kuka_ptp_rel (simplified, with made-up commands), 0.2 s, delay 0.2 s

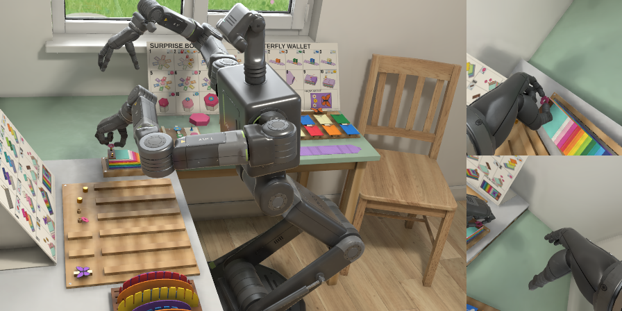R joints 100 99 -58 122 -88 85 -155, 368 -429 255, 0 0 -100, 100 0 0, 96, tips 15 -12 123, 21 106 124, 4 106 125, -13 107 122, -28 104 102. L joints 89 -9 -87 90 45 -82 72, 434 -214 66, 0 0 -100, -89 46 0, 8, tips 18 -30 107, 18 -62 108, 6 -44 64, -10 -42 58, -21 -41 52. Torso joints 191. Base. Camera 711 1493 1060, -33 -80 -50, -94 33 10

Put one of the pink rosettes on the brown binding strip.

L: PTP_REL {A1 -0.17, A2 0.01, A3 -0.14, A4 -0.01, A5 -0.18, A6 0.11, A7 0.06}
L: GRIP(0.0)
